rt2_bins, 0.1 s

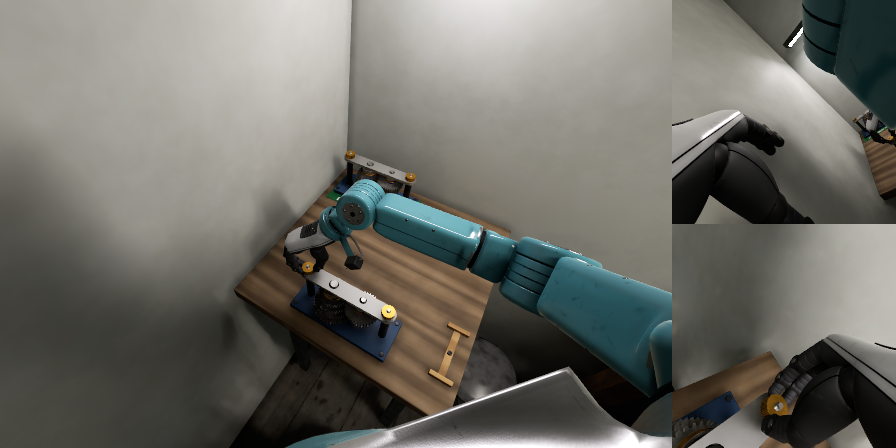R 463 -61 136, 0 0 -100, 43 90 -1, 18, tips 14 28 124, 23 60 125, 6 61 125. L 129 362 487, 49 -23 -84, -73 42 -54, 96, tips 15 12 123, 21 -106 124, 4 -106 125. Base. Head -16 50. Camera 96 -21 708, 62 -18 -76, -27 -96 0

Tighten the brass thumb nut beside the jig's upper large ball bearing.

0 128 128 128 128 127 111 249 128 129 127 128 128 128 128 128 128 128 128 128 128 128 128 0 128 128 128 128 128 128 128 128 128 128 128 128 128 128
